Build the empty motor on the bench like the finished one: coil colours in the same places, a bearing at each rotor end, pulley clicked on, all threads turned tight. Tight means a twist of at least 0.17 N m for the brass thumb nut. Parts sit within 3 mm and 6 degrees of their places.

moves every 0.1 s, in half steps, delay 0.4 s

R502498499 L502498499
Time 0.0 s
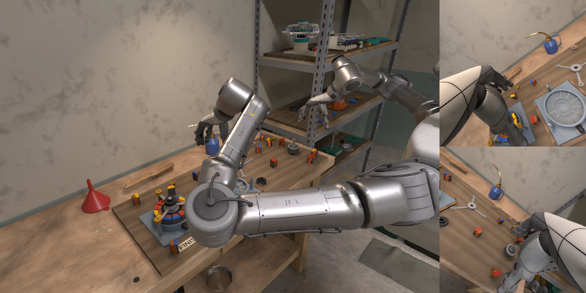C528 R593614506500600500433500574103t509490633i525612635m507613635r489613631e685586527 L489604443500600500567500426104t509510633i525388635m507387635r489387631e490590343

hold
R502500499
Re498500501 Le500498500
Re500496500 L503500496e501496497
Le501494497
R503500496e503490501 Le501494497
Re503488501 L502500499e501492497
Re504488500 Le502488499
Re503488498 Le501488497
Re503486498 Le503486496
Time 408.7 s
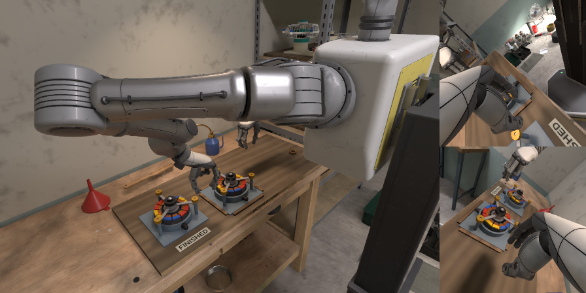C528 R524634503500600500420500440040t514522634i525579636m506579635r489544571e621548540 L479634425500600500413500450040t514477634i525422636m506421635r489456571e436531348

hold
hold
hold
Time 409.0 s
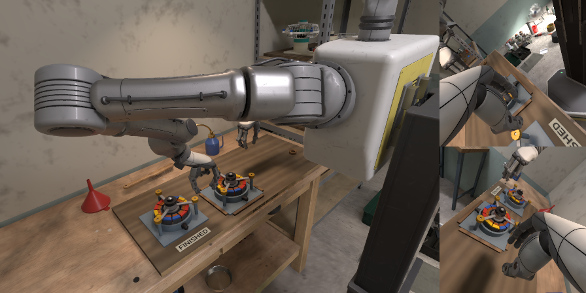C528 R524634503500600500420500440040t514522634i525579636m506579635r489544571e621548540 L479634426500600500413500450040t514477634i525422636m506421635r489456571e436531348

done
